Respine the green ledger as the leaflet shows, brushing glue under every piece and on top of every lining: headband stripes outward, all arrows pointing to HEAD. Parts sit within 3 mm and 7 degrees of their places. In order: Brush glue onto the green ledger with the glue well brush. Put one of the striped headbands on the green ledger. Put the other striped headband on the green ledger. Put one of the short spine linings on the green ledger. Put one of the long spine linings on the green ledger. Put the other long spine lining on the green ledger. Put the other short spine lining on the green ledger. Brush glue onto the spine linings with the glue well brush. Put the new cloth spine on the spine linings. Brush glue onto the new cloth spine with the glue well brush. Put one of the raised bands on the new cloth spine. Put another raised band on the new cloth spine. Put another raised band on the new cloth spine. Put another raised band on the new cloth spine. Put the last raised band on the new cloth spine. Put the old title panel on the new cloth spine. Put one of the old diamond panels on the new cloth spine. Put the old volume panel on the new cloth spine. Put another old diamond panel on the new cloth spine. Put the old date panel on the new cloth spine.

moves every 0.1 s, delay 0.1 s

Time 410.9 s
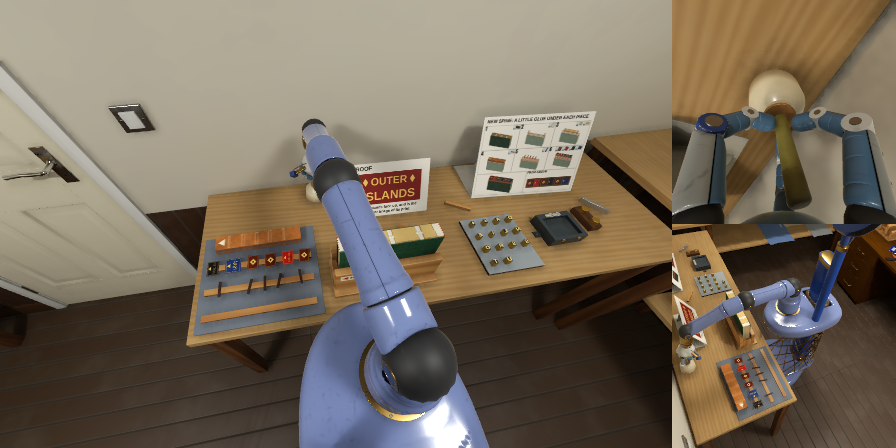C554 R480679432494598519484480597019t500482633i515509633m485508633e499595344 E490554

Rt500504500i495498500m505497500
Rt500499500i495497500m501500500
Rt500504496i494496495m507496494
Rt500510493i488493489m514492489
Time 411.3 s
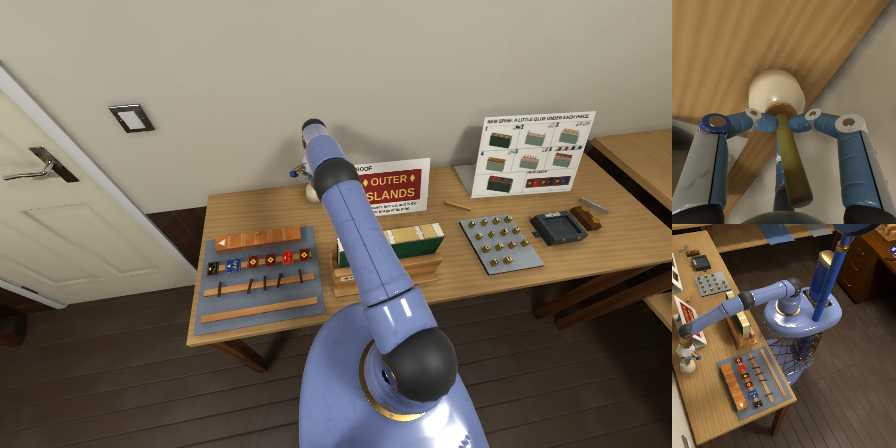C554 R480679432494598519484480597013t500484633i512507634m488507634e499595344 E490554

Rt500511493i488493489m514492489
Rt500510494i490494492m512493491
hold
hold
R500490500
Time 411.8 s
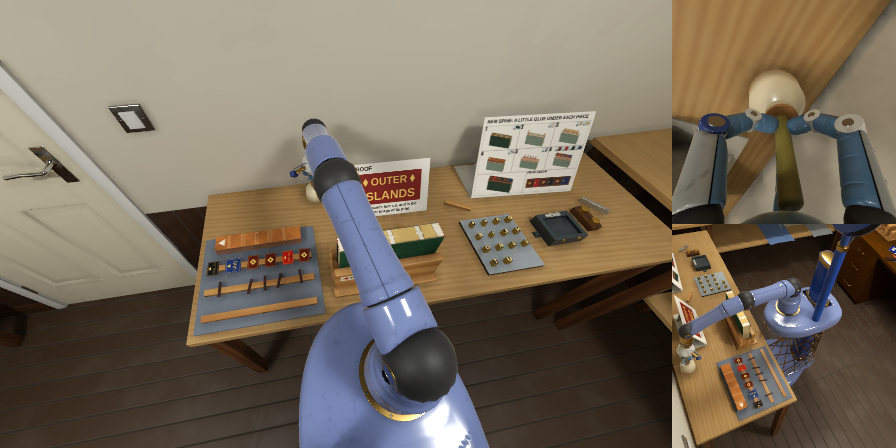C554 R480679432494598519484480597011t500485632i511506631m489506632e499595344 E490554

R500478500
R500463500
R502453499
R507447494t500510493i489493492m512492490
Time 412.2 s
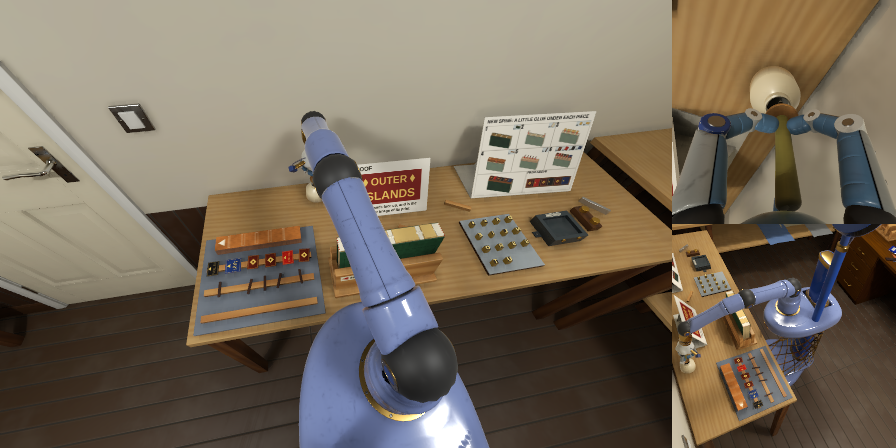C554 R480671432494598519484480597011t500485632i511506631m489506632e500591342 E490554

R514447488t500511492i488492490m514491489
R519448483t500513491i486492489m515490487e504457480
R522451480t500513490i485491488m516489486
R527458475
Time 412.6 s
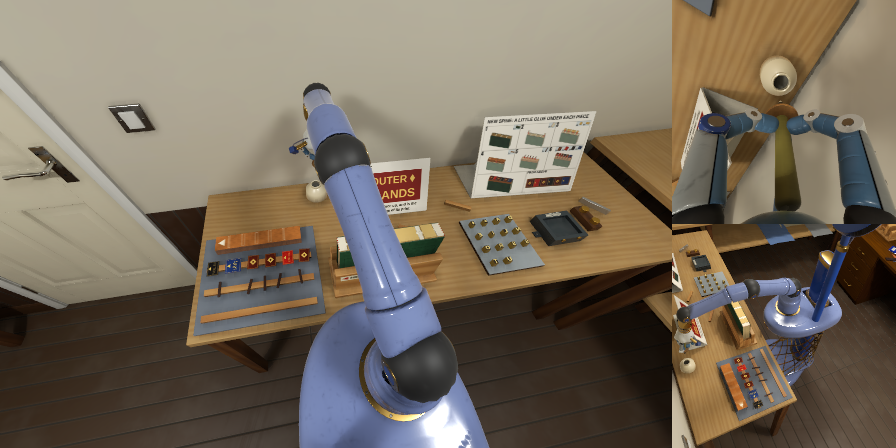C554 R484649428494598520484480597011t500485632i511506631m489506632e501575336 E490554

R532466470
R538476465
R540485463
R542491461
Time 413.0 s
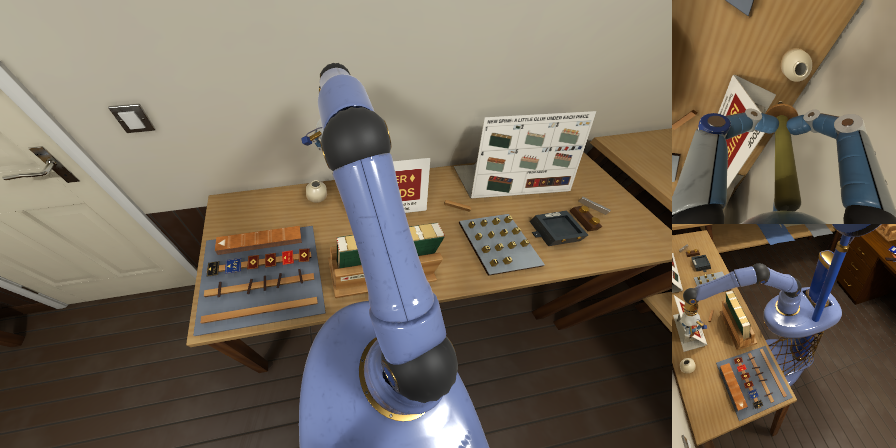C554 R497635416494598520484479596011t500485632i511506631m489506632e507556324 E490554

R543493461
R543494461
R543494461
R543494461
